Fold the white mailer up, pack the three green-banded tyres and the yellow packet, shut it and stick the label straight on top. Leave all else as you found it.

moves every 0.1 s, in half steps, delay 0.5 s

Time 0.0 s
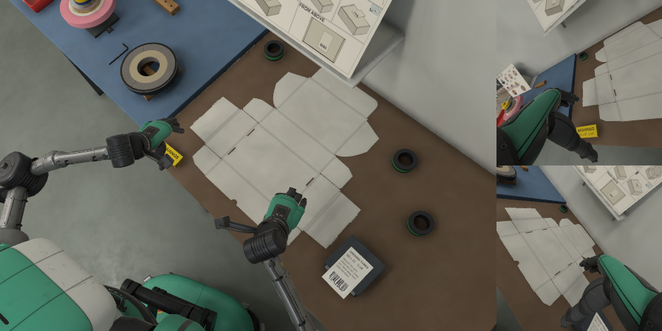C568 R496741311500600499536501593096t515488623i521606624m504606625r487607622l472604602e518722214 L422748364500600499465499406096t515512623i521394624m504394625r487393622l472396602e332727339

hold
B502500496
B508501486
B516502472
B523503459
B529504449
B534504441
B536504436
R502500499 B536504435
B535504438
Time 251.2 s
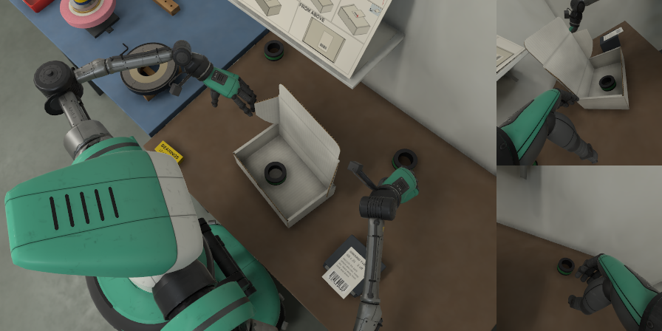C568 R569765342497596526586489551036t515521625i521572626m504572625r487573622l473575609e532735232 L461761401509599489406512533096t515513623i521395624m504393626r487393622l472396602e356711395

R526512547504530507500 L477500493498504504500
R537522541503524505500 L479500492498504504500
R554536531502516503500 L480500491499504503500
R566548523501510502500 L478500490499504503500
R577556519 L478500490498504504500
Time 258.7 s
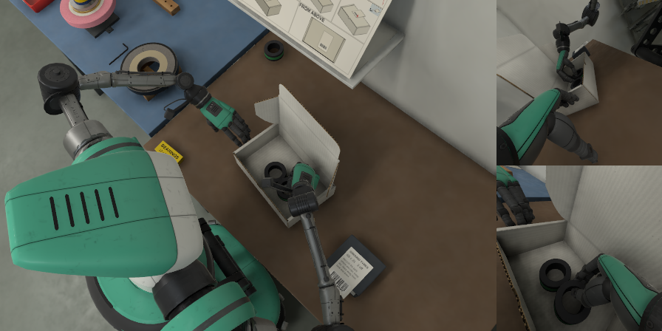C568 R503791351471595512540501592005t515536625i521556626m504556625r487549622l472551609e525752240 L456785389520597484423526558096t515513623i521395624m504393626r487393622l472396602e355713394

R491502512
R498500504
hold
hold
hold
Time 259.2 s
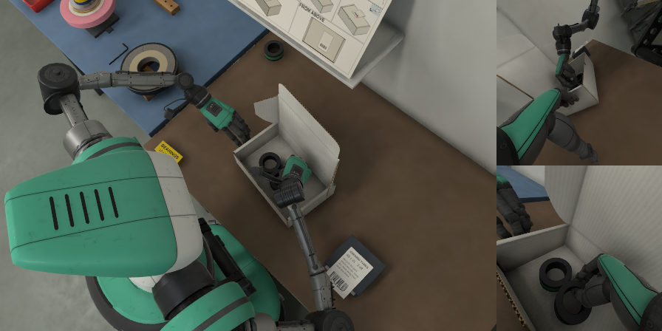C568 R498792359473595516550500586005t515536625i521556626m504556625r487549622l472551609e522757249 L456785389520597484423526558096t515513623i521395625m504393626r487393622l472396602e355713394

hold
L501498502
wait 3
Rt501509498i500494498m500498499 L506494522497486499500t500490502i500503500m500506500r500506500l500504502
Rt500499500i500499500m500499500 L513488544495470499500t500484502i500509500m500511500r500511500l500508504
Ri500501500m500501500r500501500l500501500 L514484554493462497500t500485501m500511500r500512500l500508504
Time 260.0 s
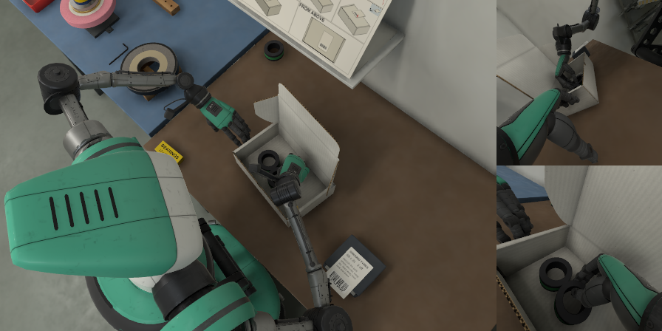C568 R497792360473595516551500586005t515536625i521556626m504556625r487549622l472551609e521757250 L456785389520597484423526558096t515513623i521398625m504393626r487393622l472396602e355713394

Rt500499500i500502500m500502500r500502500l500502500 L515484552493462497500t500489500i500505499m500511500r500512500
Rt500499500i500502500m500503500r500503500l500503500 L515484552493464497500t500491500i500507499m500511500r500512500l500506503
R499492498t500498500i500503500m500503500r500504500l500504500 L515486552493464497500t500488500i500510500m500511500r500512500l500507503
R496460498t500492499i500509499m500508500r500510500l500510500 L515486552493462497500t500489500i500510500m500512500r500512500l500509502
R492422495t500488499i500513499m500512500r500522501l500518500 L515484552493462497500t500490500i500511500m500512500r500512500l500512501
R485402490m500511500r500518500 L515484552496464498500t500493500i500511500m500511500r500505500l500511500
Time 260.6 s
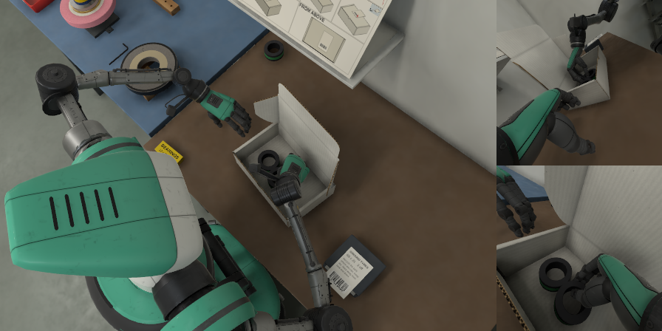C568 R498792360473595516551500586008t515534625i521557626m504557626r487549622l472551609e521757250 L458783397524596485414528543078t515498625i521407626m504403626r487403622l472403606e354713393

R481400484500498500500l500510500e522466517 L517486551496464498500t500494499i500505499m500502499r500504500l500508500
R482420478499490498500l500505500e522466505 L516486549493462497500t500501500i500502500m500502500r500502500l500500499
R487446475499482494500 L517484551493462497500t500498499i500503499m500502499l500503500
R495470473499474491500 L515484552495464499500t501488497i500509499m500506499
R500488469499466491500 L514486550495464499500t500498500i500501500m500501500r500501500
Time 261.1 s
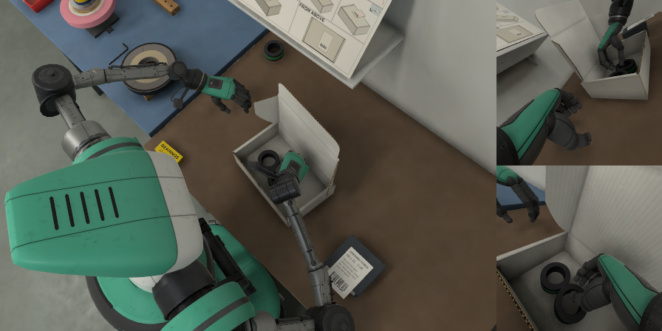C568 R497783359474595516551500586024t515527624i521566626m504566625r487562622l472563609e523755251 L462779411531594488406532509047t515483625i521420626m504421626r487422622l472416610e353712393

R504494467499464491500 L514486550495462499500t500503501
R504494467499464491500 L517484551493462497500
R502496468499464491500 L515484552493462497500
R502496468498464489500 L515484552493462497500
R502496468498464489500 L516482553493462497500
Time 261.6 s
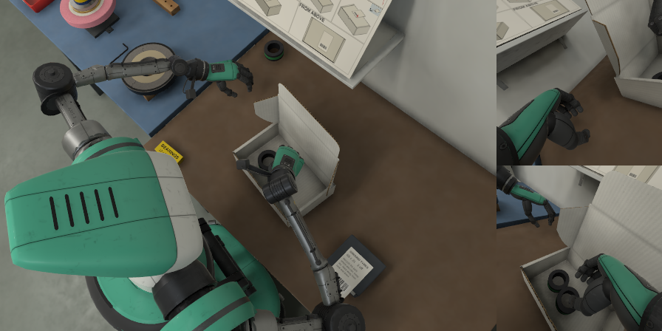C568 R493765353476596513541498591036t515521624i521572625m504572626r487573622l472574609e528748251 L466775426536593495409534475032t515476624i521429625m504428625r487426622l472424609e354711394

R502494468499464491500 L514484554495460499500
R503494470499464491500 L515484552495460499500
R502496468498464489500 L516482553493462497500
R502496468498466489500 L516484553493462497500
R505496466499468491500 L515486552495462499500
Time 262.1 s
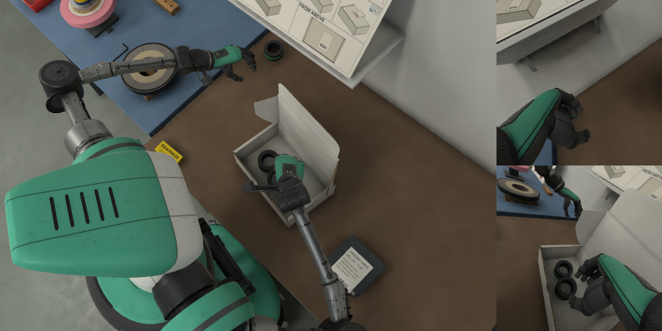C568 R494764344483598504504496600036t515521624i521572625m504572626r487573622l472574609e530743241 L471771441539592502426533442036t515478625i521428625m504428625r487427622l472425609e358713397

R513496457499476494500 L517484551495462499500e545508520
R527498444501486497500 L518486550495464499500
R545500431502500503500 L522500548498470497500
R557500421504512507500e471456387 L524524544501476497500
R564500412502520508500 L532554541508486498500
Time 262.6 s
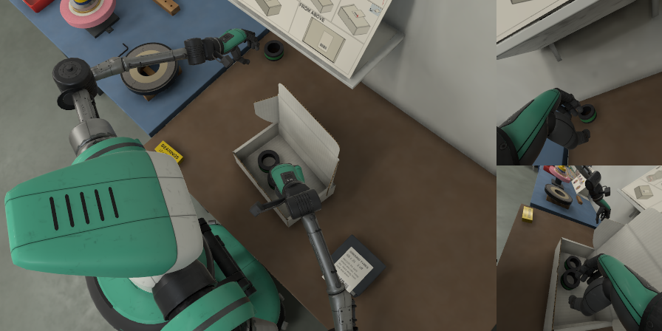C568 R495763336491600500474498597036t515521624i521572625m504572626r487573622l472574609e531740236 L474767454539592510449530419036t515478625i521428625m504428625r487427622l472425609e365716400

R565500411502522508500 L539576542512494497500
R565500411503520510500 L553566552511498498500
R561500419503520510500 L560540560
R540500450 L542516538
R515500482501504502500 L514504512
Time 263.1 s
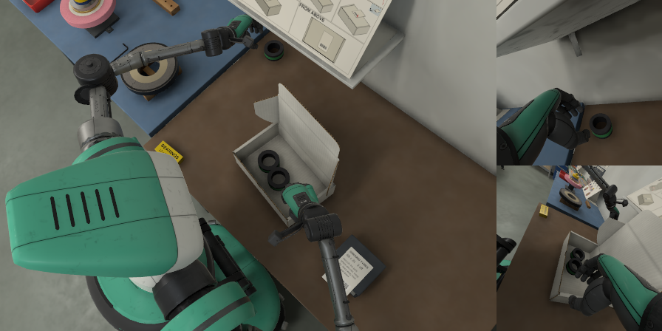C568 R505762320491600501467496594036t515521624i521572625m504572626r487573622l472574609e527734216 L480767468537591517476528407036t515478625i521428625m504428625r487427622l472425609e377720405

hold
hold
hold
hold
R502502499
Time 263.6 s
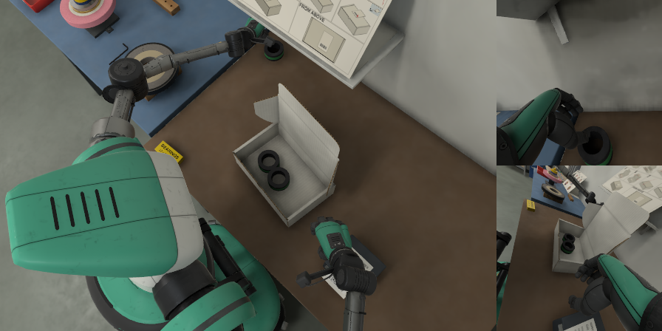C568 R520762300485599507484491598036t515521624i521572625m504572626r487573622l472574609e514714192 L492780481537590524479533408036t515479625i521427625m504427625r487427622l472425609e395728406

hold
hold
hold
L501510502488500503500
L504518502474500507500
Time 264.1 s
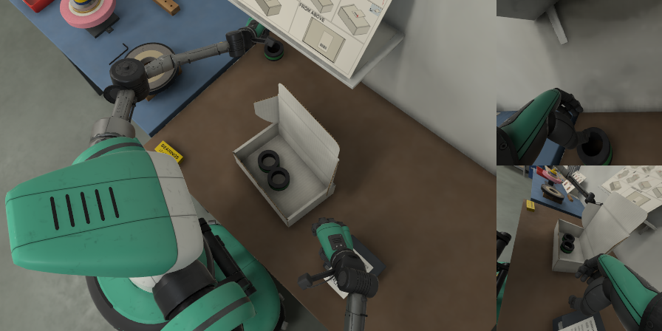C568 R520762299485599507484491598036t515521624i521572625m504572626r487573622l472574609e513714192 L492780481537589524479534408036t515479625i521427625m504427625r487427622l472425609e395728406

R500500500 L507520503467502508500
L505520501468502510500
L504522502472500508500
L503524501475500506500
L502528499486500504500
L500528500495500503500
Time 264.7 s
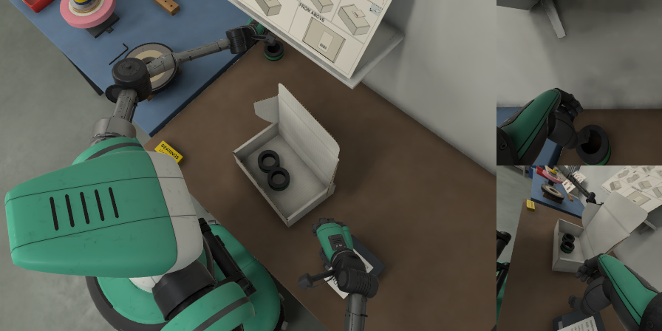C568 R520762299485599507484491598036t515521624i521572625m504572626r487573622l472574609e513714192 L492782481536592516478525406036t515479625i521427625m504427625r487427622l472425609e398728407

L498520501
hold
hold
hold
L500498500t500494500i500505500m500505500r500505500l500504500
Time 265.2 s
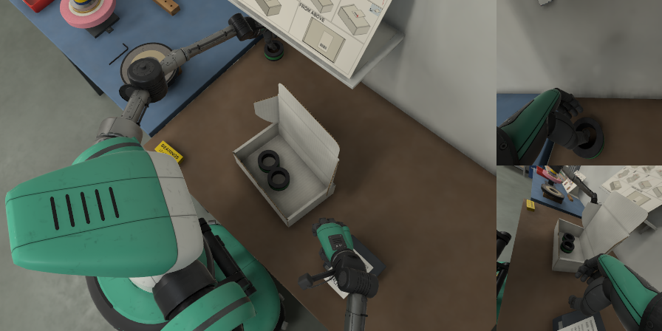C568 R520763299485599507484491598036t515521624i521572625m504572626r487573622l472574609e513714192 L493789481531595493477501403036t515479625i521427625m504427625r487427622l472425609e409729406

hold
Li500505500m500505500r500505500l500505500
Lt500495500i500505500m500505500r500505500l500505500
Lt500495500i500505500m500505500r500505500l500505500
Li501505500m500505500r500505500l500506500
Lt500495500i501505500m500505500r500505500l500506500
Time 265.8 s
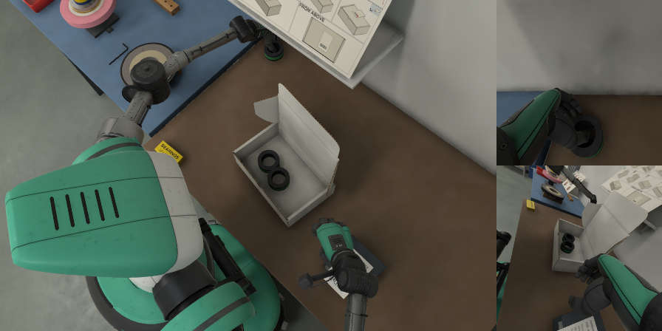C568 R520763299485599507484491598036t515521624i521572625m504572626r487573622l472574609e513714192 L493792481530595493477500403034t515477625i521428625m504428625r487428622l472426609e410730405

Lt500495500i500505500m500505500r500505500l500506500
Lt500495500i500505500m500505500r500505500l501506500
Lt500495500i500505500m500501500r500506500l501506500
Lt500499499i500501499m500501499r500506500l500505500
Lt500492497i499503498m500503498
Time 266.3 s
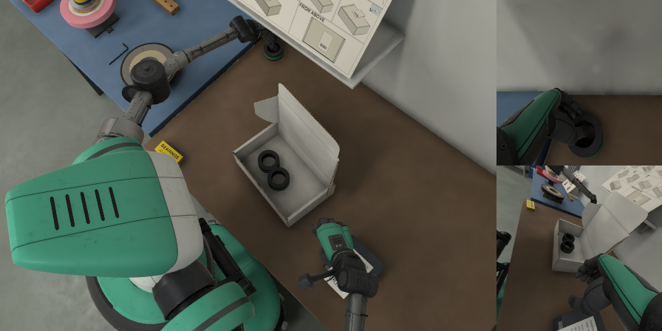C568 R520763299485599507484491598036t515521624i521572625m504572626r487573622l472574609e513714192 L493791481530595493477500403016t515469625i521438625m504438625r487438622l472435610e410729405

Lt501486495i499507497m500505498
Lt501482494i499509497m501506498
Lt502484494
hold
hold
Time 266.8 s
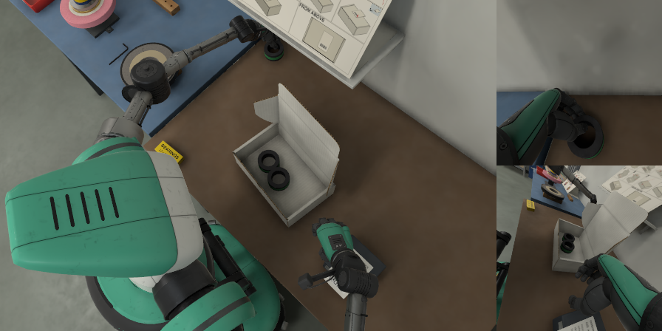C568 R520763299485599507484491598036t515521624i521572625m504572626r487573622l472574609e513714192 L493791481530595493477500403008t515465625i521442626m504440626r487445622l473444610e410729405

hold
hold
hold
hold
hold
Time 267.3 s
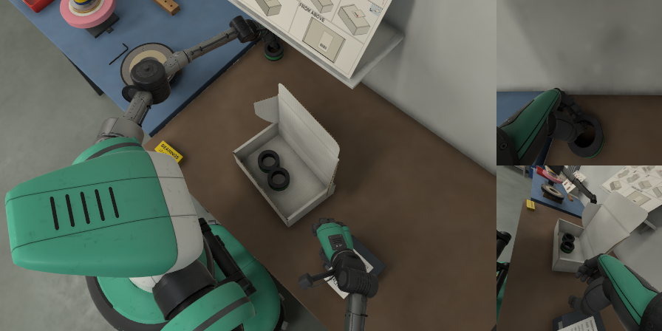C568 R520763299485599507484491598036t515521624i521572625m504572626r487573622l472574609e513714192 L493792481530595493477500403006t516462624i521442625m504441626r487447622l472445610e410730405

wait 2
L500494500503500498500
L499488498510500497500e480488505
L497478495518500496500
L498464492528500492500
L497458490534500491500
L497456490536500490500
L498466492530500491500
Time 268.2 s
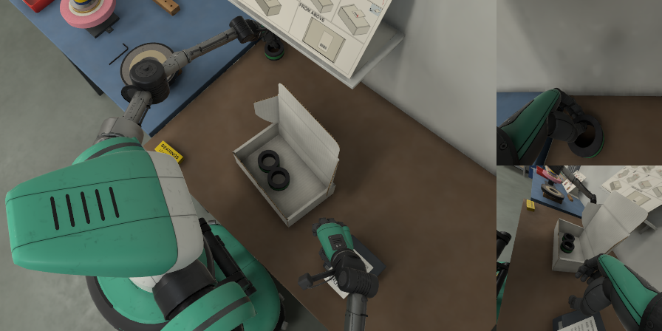C568 R520763299485599507484491598036t515521624i521572625m504572626r487573622l472574609e513714192 L493791481530595495477502403006t516462624i521442625m504441626r487447622l472445610e409729405

L501482497
hold
hold
hold
R533500504500504500500 L474494473
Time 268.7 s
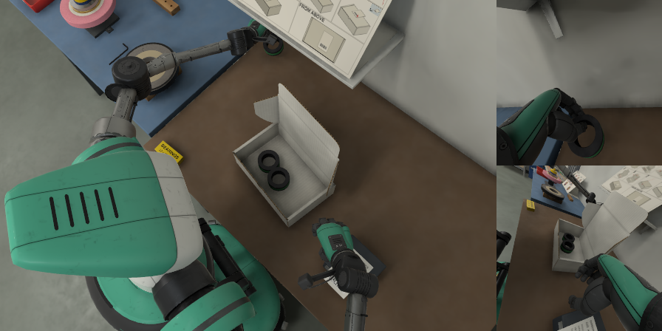C568 R520763299485599507484491598036t515521624i521572625m504572626r487573622l472574609e513714192 L492781480536591521478531407006t516462624i521442625m504441626r487447622l472445610e397727407

R566500509500508500500 L451484450
R579498511500508500500 L447464451496500500500
R579498511500508500500 L458442458489500502500
R580498512499510498500 L463428466488500503500
R574500511499510498500 L468432470489500505500
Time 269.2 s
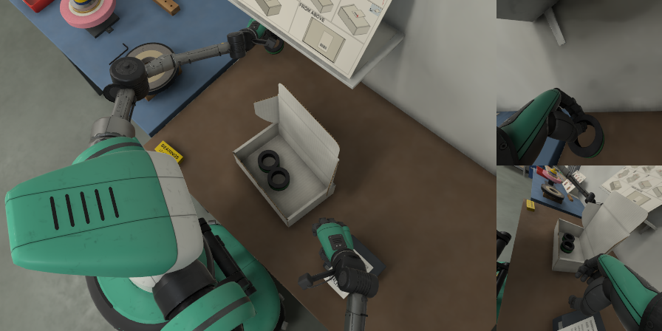C568 R521763299485599507484491598036t515521624i521572625m504572626r487573622l472574609e513714192 L492780479538589524478534409006t516462624i521442625m504441626r487447622l472445610e396727407

R544498506 L480456482492502502500t501486495i500510497m500507497
R514498501 L493482492
L497496499498500501500
R498500501
hold
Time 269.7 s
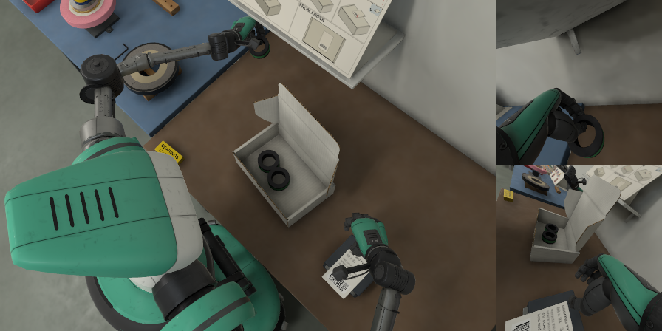C568 R542763303485599508493491599036t515521624i521572625m504572626r487573622l472574609e519723199 L481767467537591519478529407006t516462624i521442625m504441626r487447622l472445610e379721405

B499500500
B491500505
B476500513
B461500521
B452500526
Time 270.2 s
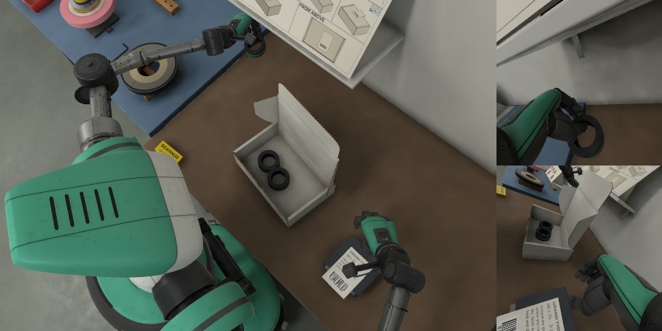C568 R546763304486599508494491599036t515521624i521572625m504572626r487573622l472574609e521725202 L479763466536592517478526406006t516463624i521443625m504442625r487447622l472445610e376719405

B450500527
B456500524
B469500517
B486500509
L510506505
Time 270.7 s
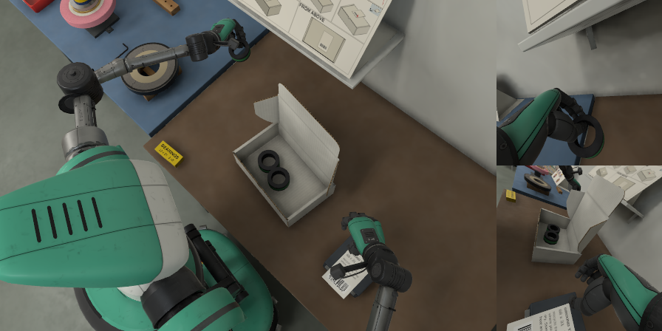C568 R536763303485599507489492599036t515521624i521572625m504572626r487573622l472574609e516725200 L461764461535592518482526405006t516463624i521443625m504442625r487447622l472445610e364719397

hold
hold
hold
hold
hold
